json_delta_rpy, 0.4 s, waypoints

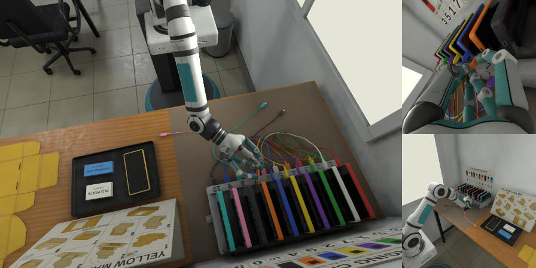R 790 214 916, 74 66 -17, -19 -4 -98, 0, tips 0 -9 148, 35 -12 146, 4 2 149, -5 8 148, -9 -3 148. Base. Camera 921 6 1599, -39 5 -92, 18 98 -2

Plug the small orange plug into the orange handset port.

{"arm": {"position": {"x": 11.7, "y": 1.2, "z": 0.4}, "rotation": {"roll": 4.6, "pitch": -1.0, "yaw": 0.4}, "thumb": {"thumb_x": 0.0, "thumb_y": 10.3, "thumb_z": -5.5}, "index": {"index_x": -10.0, "index_y": 3.8, "index_z": -3.4}, "middle": {"middle_x": -11.7, "middle_y": -12.4, "middle_z": -8.9}, "ring": {"ring_x": 9.6, "ring_y": -14.1, "ring_z": -10.5}, "little": {"little_x": 15.6, "little_y": 4.3, "little_z": -10.3}}, "base": {"forward": 0.1, "left": 0.2, "turn_left": 0.0}}
